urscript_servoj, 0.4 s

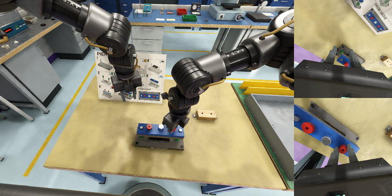R joints 104 10 -110 124 -68 2 154, 394 -88 133, 0 -1 -100, 74 -67 0, 27. L joints 125 9 -131 109 -47 23 -149, 490 115 211, 0 0 -100, 42 -91 0, 38. Torso joints 786. Base. Camera 128 6 629, 66 5 -75, 8 -100 0
servoj([1.8201, 0.1830, -1.9176, 2.1650, -1.1923, 0.0428, 2.6835]) # right
rq_move(193) # right
servoj([2.1904, 0.1564, -2.2835, 1.9075, -0.8248, 0.4000, -2.5977]) # left
rq_move(167) # left
set_torso([0.786])
set_base([0.000, 0.000, 0.0000])

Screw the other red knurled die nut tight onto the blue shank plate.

servoj([1.8219, 0.1830, -1.9195, 2.1644, -1.1900, 0.0433, 2.5662]) # right
rq_move(174) # right
set_base([0.000, 0.000, 0.0002])
